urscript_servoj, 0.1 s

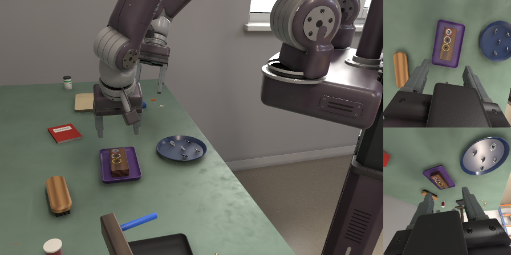R joints -27 53 18 64 43 50 53, 471 154 176, -18 50 -85, -84 -52 -13, 60. L joints 42 15 59 80 47 34 -126, 390 367 149, 30 -28 -91, -67 -74 1, 70. Torso joints 792. Camera -82 858 484, 44 -78 -44, -86 -51 6
servoj([-0.4735, 0.9201, 0.3153, 1.1100, 0.7549, 0.8737, 0.9301]) # right
rq_move(93) # right
servoj([0.7396, 0.2552, 1.0306, 1.3918, 0.8197, 0.5905, -2.1982]) # left
rq_move(64) # left
set_torso([0.792])

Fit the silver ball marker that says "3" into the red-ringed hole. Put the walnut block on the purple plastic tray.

halt
